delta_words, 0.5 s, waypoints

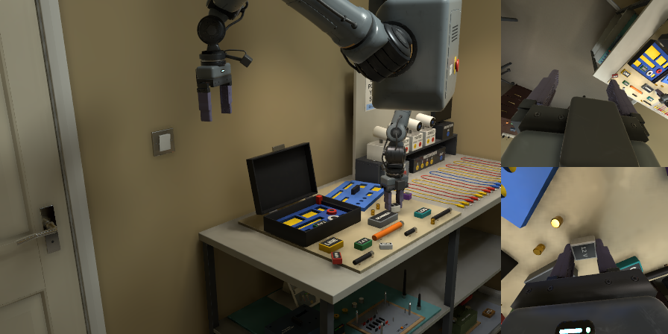R 524 762 1898, 0 100 0, 94 0 35, 41. L -99 258 1334, 0 100 0, 44 0 90, 94. Base. Camera 803, -1 29 96, 100 4 0

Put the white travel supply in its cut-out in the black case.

R left 133 up 74 away 5 cw 32 close 11 L right 0 B500500500
